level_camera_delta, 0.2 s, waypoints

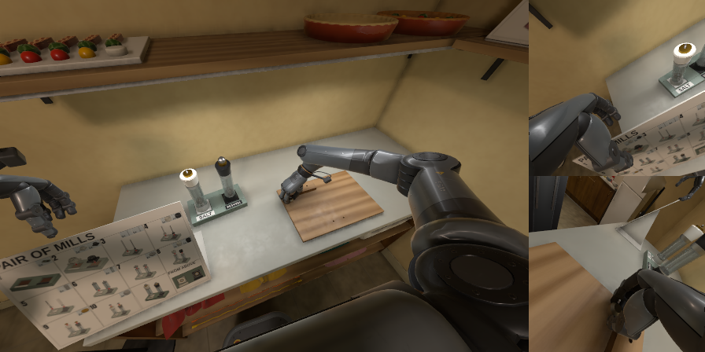R 120 652 468, 0 100 1, -90 1 -44, 19, tips 17 30 123, 25 66 125, 6 65 124, -13 40 64. L -448 344 190, 18 94 -30, 50 -35 -79, 59, tips 17 -9 124, 27 -85 125, 6 -85 125, -16 -85 121. Base. Head -16 47. Camera 681, 0 73 68, 100 0 0

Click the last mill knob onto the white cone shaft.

R500500500500500500484t501508498i499493498m500496498r500500497 L500500500500500500501t500500500i500500500m500500500r500500500 B500500500
